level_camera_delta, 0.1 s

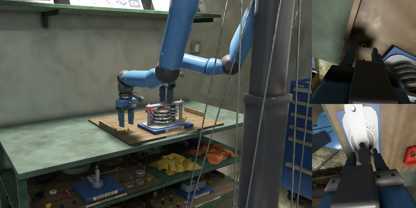R 55 327 1530, 0 100 0, -56 0 83, 52. L -142 423 1435, 1 100 0, 65 -1 76, 52. Base. Camera 483, 0 22 98, 100 -1 0

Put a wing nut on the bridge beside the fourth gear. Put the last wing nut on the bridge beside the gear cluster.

R516482519500520500500 L500500500 B500500500
